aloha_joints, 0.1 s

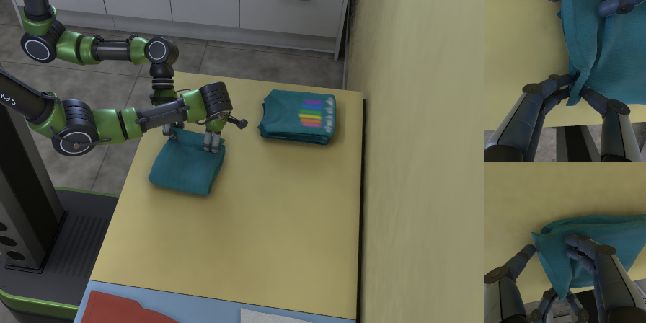R joints -29 25 68 32 -80 122, 528 83 795, -12 -11 -99, -5 -99 11, 46, tips 0 -55 145, 12 8 147, -12 8 147. L joints -2 -14 112 45 -87 88, 412 121 796, 20 -10 -97, -4 -100 9, 0, tips 0 20 143, 12 3 144, -12 5 144. Torso joints 627. Base. Camera 777 -929 1994, -10 63 -77, 99 16 0
[-0.031, -0.249, 1.962, 0.789, -1.520, 1.529, 0.00, 0.000, 0.020, 0.143, 0.012, 0.003, 0.144, -0.012, 0.005, 0.144, -0.501, 0.434, 1.187, 0.552, -1.398, 2.132, 0.37, 0.000, -0.055, 0.145, 0.012, 0.008, 0.147, -0.012, 0.008, 0.147, 0.627, 0.000, 0.000, 0.000]

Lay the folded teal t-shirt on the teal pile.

[-0.031, -0.249, 1.962, 0.790, -1.520, 1.529, 0.00, 0.000, 0.001, 0.135, 0.012, 0.018, 0.136, -0.012, 0.019, 0.136, -0.501, 0.433, 1.167, 0.557, -1.378, 2.119, 0.37, 0.000, -0.056, 0.146, 0.012, 0.008, 0.147, -0.012, 0.008, 0.146, 0.627, 0.000, 0.000, 0.000]
